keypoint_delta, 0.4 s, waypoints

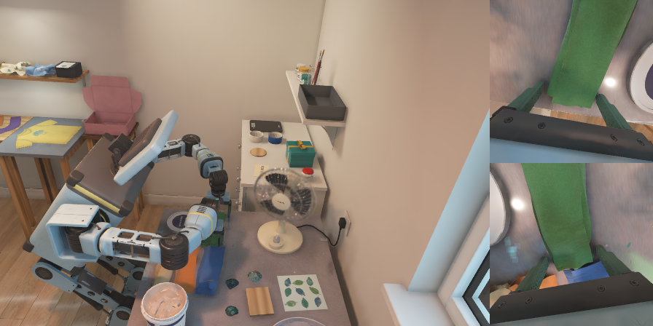R -90 1116 1151, 0 100 6, 100 0 -3, 91. L -68 1117 1346, 0 100 -5, -100 0 4, 100. Base. Camera 1129, 3 52 86, 100 -6 0

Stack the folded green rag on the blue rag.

R501502500504498499494500500 L501502501504500499495501499 B500500500
